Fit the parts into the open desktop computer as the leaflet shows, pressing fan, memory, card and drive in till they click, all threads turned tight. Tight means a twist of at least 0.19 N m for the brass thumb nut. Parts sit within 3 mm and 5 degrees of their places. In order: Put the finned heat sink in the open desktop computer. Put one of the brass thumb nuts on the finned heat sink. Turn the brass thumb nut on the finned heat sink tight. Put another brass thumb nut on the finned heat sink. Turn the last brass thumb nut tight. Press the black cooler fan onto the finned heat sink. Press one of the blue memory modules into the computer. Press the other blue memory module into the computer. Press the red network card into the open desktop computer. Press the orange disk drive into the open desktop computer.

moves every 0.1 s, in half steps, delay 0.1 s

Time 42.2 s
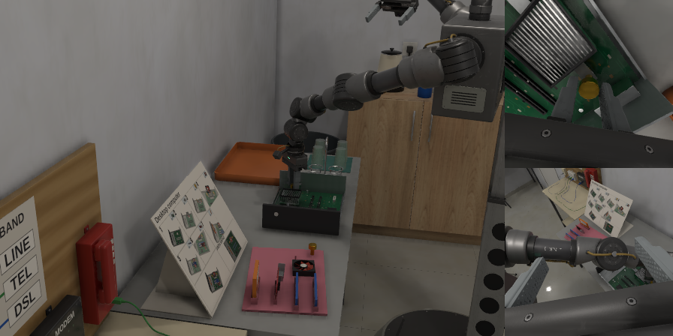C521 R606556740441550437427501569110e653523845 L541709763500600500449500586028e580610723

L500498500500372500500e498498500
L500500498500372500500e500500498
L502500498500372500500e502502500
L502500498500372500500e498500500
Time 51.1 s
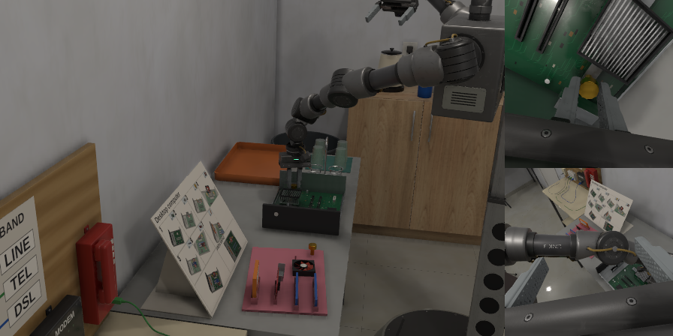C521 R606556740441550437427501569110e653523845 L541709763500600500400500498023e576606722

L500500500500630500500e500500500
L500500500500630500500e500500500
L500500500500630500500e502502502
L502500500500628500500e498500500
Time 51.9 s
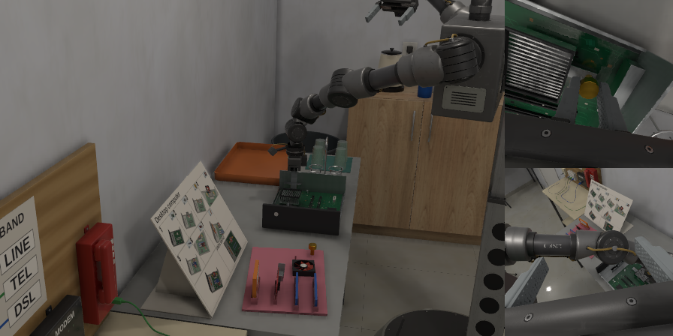C521 R606556740441550437427501569110e653523845 L541710763500600500520500598023e576606721

L502500498500630500500e500502502
L500500498500630500500e504504502
L500500498500632500500e500500502
L500500498500630500500e502502500
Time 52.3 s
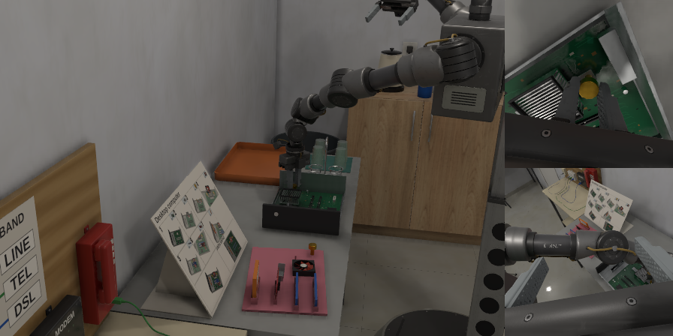C521 R606556740441550437427501569110e653523845 L541710764500600500589500546023e576606721

L500500498500628500500e500500500
L500500498500630500500e498498500
L500500498500630502500e496498498
L500500498500632502500
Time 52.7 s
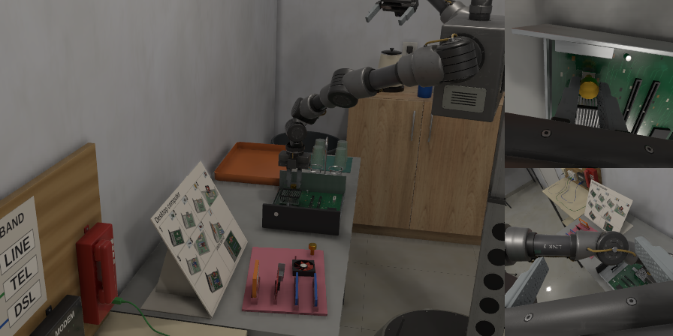C521 R606556740441550437427501569110e653523845 L542710764500600500591500459023e576606722

L500500498500632500500
L500500498500618500500
L498500498500574500500
hold
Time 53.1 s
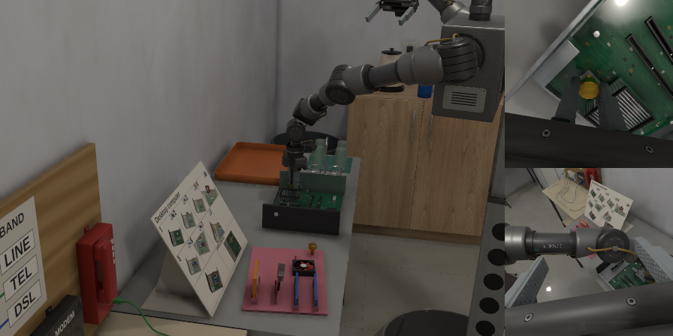C521 R606556740441550437427501569110e653523845 L542710763500600500527500404023e574603721

hold
L498500498500500500500
hold
L498500498500500500510
L498500498500500500505
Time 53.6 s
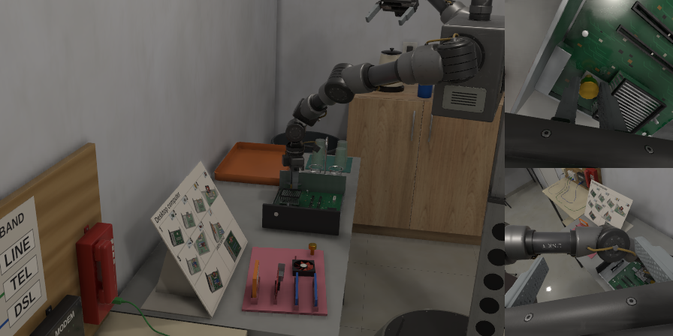C521 R606556740441550437427501569110e653523845 L542710763500600500513500401023e574602721

hold
L498500498500498500500
L500500502
L500502502500468500500
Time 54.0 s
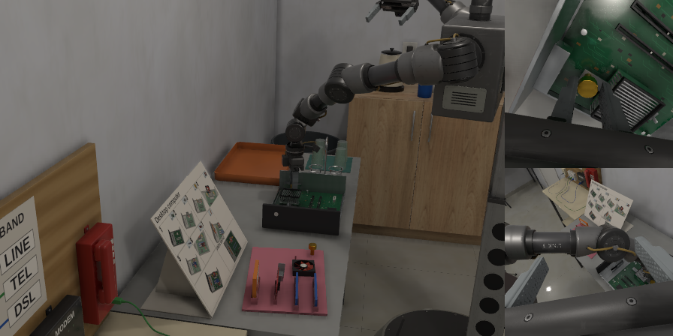C521 R606556740441550437427501569110e653523845 L541710763500600500514500401028e574602721

L500500502500420500500
L502500500500384500500
L502500500500372500500e520528504
L500500500500370500500e529532511
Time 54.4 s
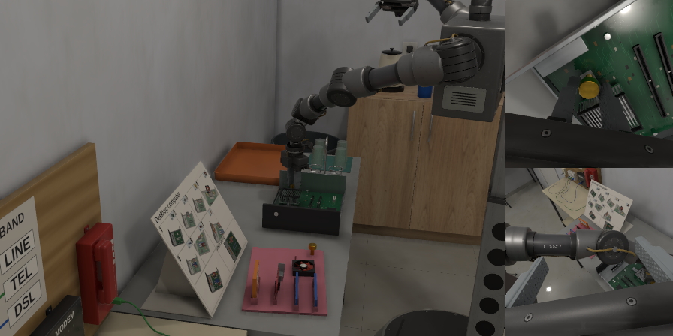C521 R606556740441550437427501569110e653523845 L541710763500600500565500424028e575605721

L500500498500372500500e525524512
L500500498500372500500e515514507
L500498500500372500500e504502502
L502500500498370500500e502500502
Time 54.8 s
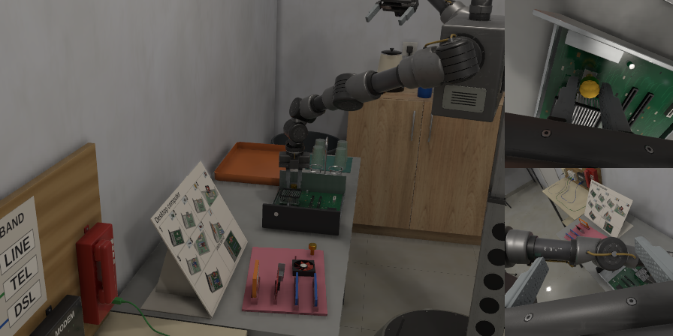C521 R606556740441550437427501569110e653523845 L541710763500600501600500502028e580610723

L500500500498370500500e498496500
L500500500500370500500e500500500
L500500500500370502500e500500500
L500500500500370500500e500500500
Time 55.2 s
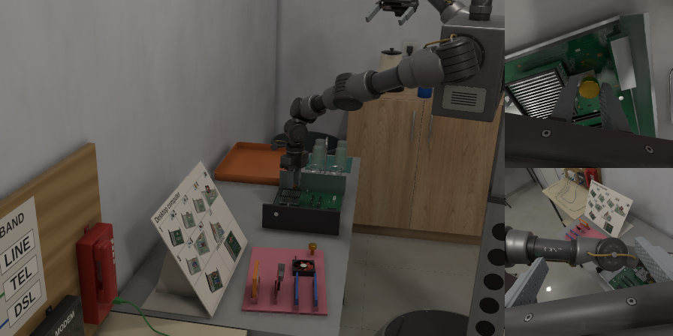C521 R606556740441550437427501569110e653523845 L541710763500600500560500580028e580610723

L500500500500372500500e502500502
L500498500500372500500e500500500
L502500500500370500500e502502502
L500500498500368500500e498500500
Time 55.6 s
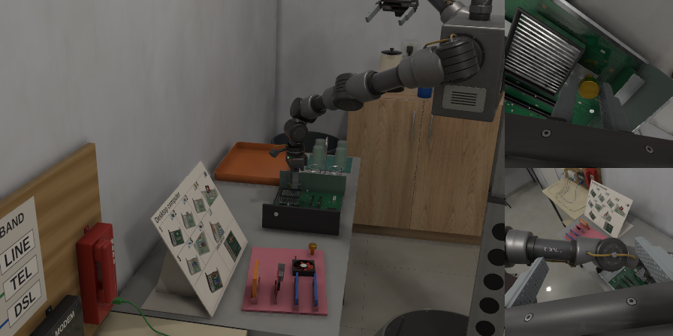C521 R606556740441550437427501569110e653523845 L542710763500600500476500597028e580610723

L500500498500370500500e500500500
L500500498500370500500e500500502
L500500500500370500500e500500502
L500500500500370500500e500500500
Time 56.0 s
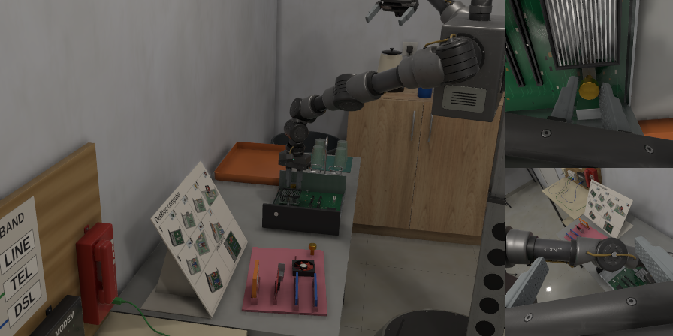C521 R606556740441550437427501569110e653523845 L541710763500600500409500541028e580610723

L500500500500370500500e500498500
L500500500500370500500e498498500
L500498500500370500500e500500500
L500500500500370498500e502502500
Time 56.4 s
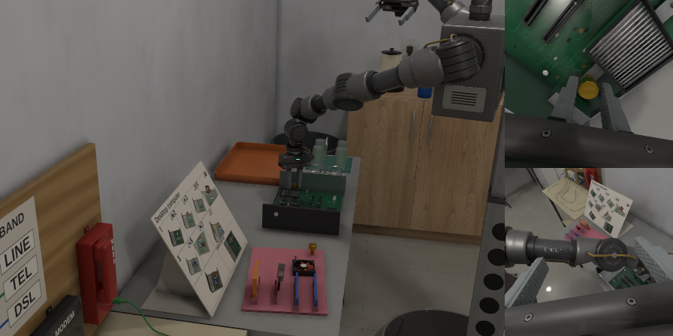C521 R606556740441550437427501569110e653523845 L541710763500600500411500455028e580610723

L500500500500370500472e504502502
L502500500500402500500
L502500500500448500500
hold
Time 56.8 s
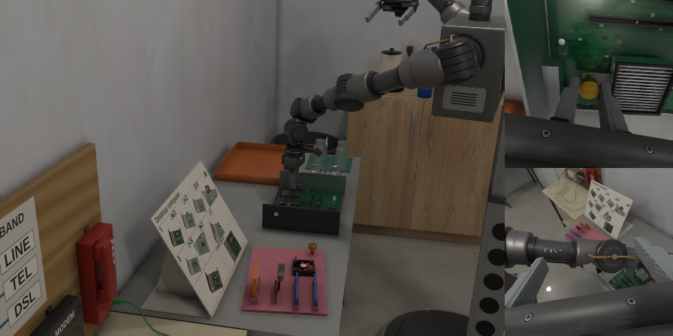C521 R606556740441550437427501569110e653523845 L541710763500600500467500406024e581611724

hold
L500500500500530500500e494496496
L500500500500574500500e489492493
L500500500500608500500
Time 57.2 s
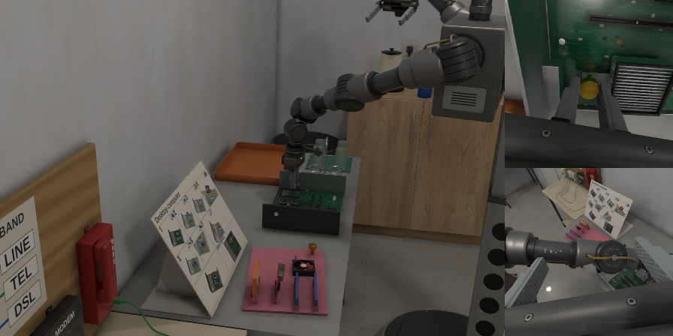C521 R606556740441550437427501569110e653523845 L541710763500600500457500410023e581611724

L500500500500620500500
L500500498500622500500e475478488
L500500498500622500500e487486493
L500500498500622500500e496496498
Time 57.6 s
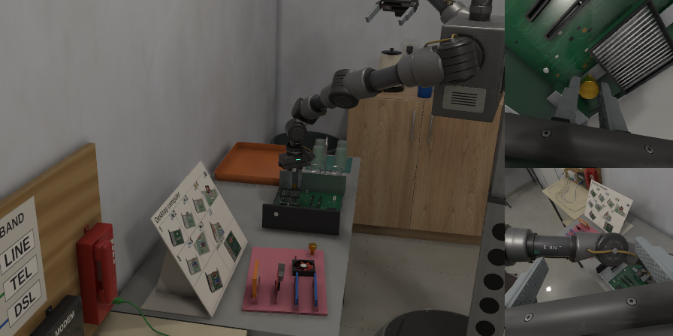C521 R606556740441550437427501569110e653523845 L541710763500600500405500470023e577607722

L500500498500622500500e500502500
L500500498500622500500e500504500
L500500498500620500500e498502500
L500500498500620500500e500500500
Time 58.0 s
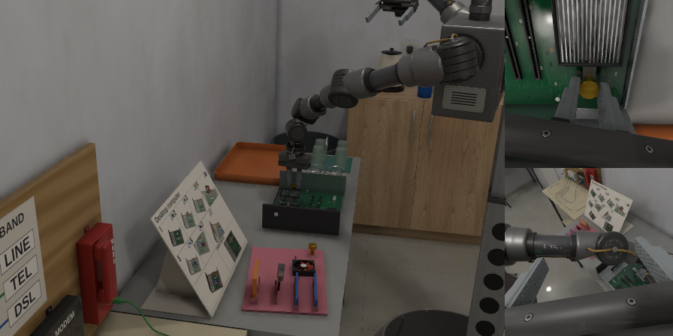C521 R606556740441550437427501569110e653523845 L541710763500600500414500551023e576607722

L500500498500622500500
L500500498500622500500e498500502
L500500498500622500500e502506502
L500500498500622500500e502506502
